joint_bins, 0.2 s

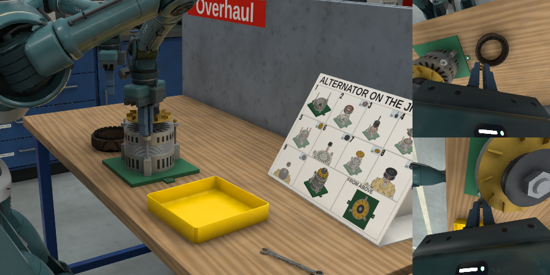R joints 118 18 -122 116 -73 59 145, 356 -49 136, 0 0 -100, 85 52 0, 9. L joints 114 56 -109 129 -80 82 50, 344 202 185, 0 0 -100, 35 94 0, 9. Torso joints 406. Base. Camera -105 -1289 547, 43 85 -31, 89 -45 1

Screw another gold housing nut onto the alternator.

132 126 124 129 131 124 169 0 128 128 128 128 128 128 128 0 128 128 128 128
